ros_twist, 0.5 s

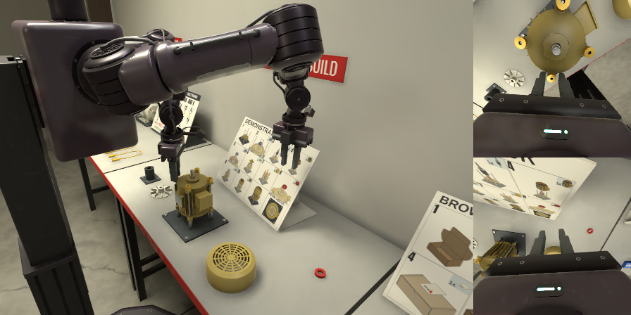R 537 -239 242, 1 0 -100, 24 -97 0, 27. L 271 8 177, -1 0 -100, -68 -74 0, 26. Base. Camera -85 -748 635, 57 70 -43, 78 -62 2

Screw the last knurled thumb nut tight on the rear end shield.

right_twist: {linear: {x: 0.000, y: 0.000, z: 0.000}, angular: {x: 0.00, y: 0.00, z: 0.00}}
right_gripper: {position: 0.027}
left_twist: {linear: {x: 0.000, y: 0.000, z: -0.001}, angular: {x: 0.00, y: 0.00, z: 0.00}}
left_gripper: {position: 0.000}
cmd_vel: {linear: {x: 0.000, y: 0.000}, angular: {z: 0.000}}
